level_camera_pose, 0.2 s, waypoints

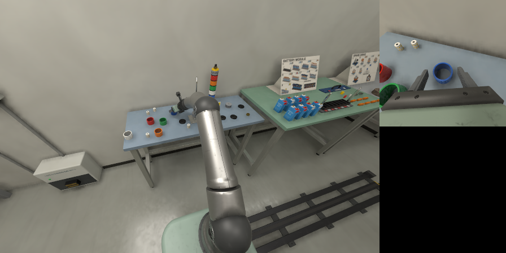R -123 605 833, -50 64 58, 76 0 65, 73. Base. Camera 1395, 0 69 72, 100 0 0
R469651458450564558576500565073 B500500500

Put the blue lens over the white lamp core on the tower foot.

R467658461450565558576501565073
